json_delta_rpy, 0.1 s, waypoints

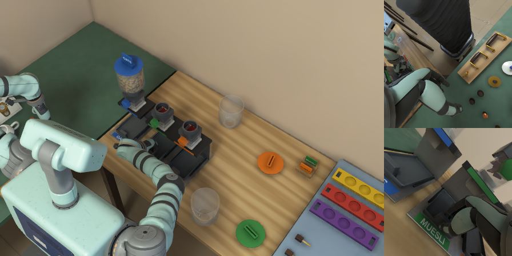R 497 141 34, 10 -2 -100, 99 -6 10, 7, tips 13 29 104, 18 49 105, 3 49 105. L 289 498 220, 7 54 -84, 4 84 54, 31, tips 13 -9 104, 12 -69 105, 5 -37 62. Base. Camera -165 -556 1478, 48 35 -80, 58 -81 -1

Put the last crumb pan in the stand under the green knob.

{"right": {"position": {"x": 0.0, "y": 1.6, "z": 0.5}, "rotation": {"roll": -0.1, "pitch": -1.0, "yaw": 0.0}, "grip": 0.00, "thumb": {"thumb_x": 1.3, "thumb_y": 14.4, "thumb_z": -5.1}, "index": {"index_x": -1.0, "index_y": -10.4, "index_z": -4.0}, "middle": {"middle_x": 0.4, "middle_y": -7.4, "middle_z": -3.5}}, "left": {"position": {"x": -0.3, "y": 0.2, "z": -0.1}, "rotation": {"roll": 0.1, "pitch": 0.0, "yaw": 0.0}, "thumb": {"thumb_x": 0.2, "thumb_y": -0.3, "thumb_z": 0.5}, "index": {"index_x": 0.0, "index_y": 0.2, "index_z": 0.0}, "middle": {"middle_x": 0.0, "middle_y": -0.1, "middle_z": -0.6}}, "base": {"forward": -0.2, "left": 0.2, "turn_left": 0.0}}
